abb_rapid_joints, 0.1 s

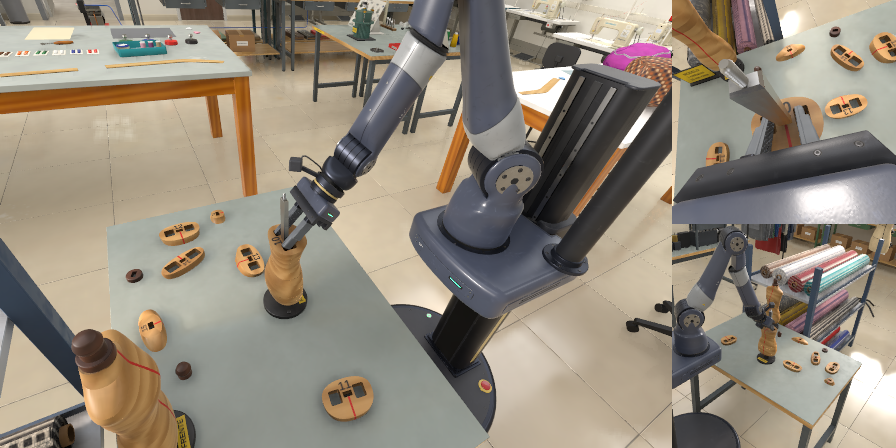R joints 28 36 121 127 24 28, 468 -135 961, 67 2 -74, 3 -100 0, 33. Torso joints 580. Base. Camera 646 358 1448, -39 -65 -65, -89 45 9
MoveAbsJ [28.3,35.9,121.0,126.6,24.3,27.7], vmax, fine, tool0;
g_MoveTo 32.6;
Set_torso [580.1];
Set_base [0.0,0.0,0.0];

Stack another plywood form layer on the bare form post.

MoveAbsJ [29.3,33.3,122.5,123.0,24.0,30.6], vmax, fine, tool0;
Set_base [-0.1,0.0,0.0];
